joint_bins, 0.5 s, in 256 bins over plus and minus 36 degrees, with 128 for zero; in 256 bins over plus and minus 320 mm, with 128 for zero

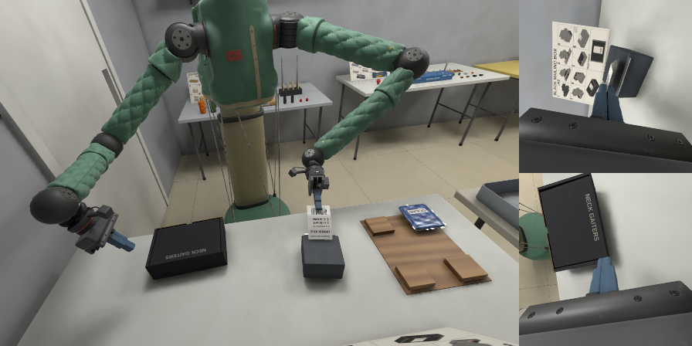R joints 19 49 -9 91 78 -95 -72, 735 -525 181, 6 46 -88, 99 -12 0, 0. L joints 77 38 -123 113 -24 -59 26, 747 70 140, 88 -33 -34, -32 12 -94, 0. Torso joints 842. Base. Camera 1260 -243 709, -80 19 -58, 28 96 -8

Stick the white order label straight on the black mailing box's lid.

128 128 128 128 128 128 128 0 127 121 131 137 139 111 120 0 128 128 128 128
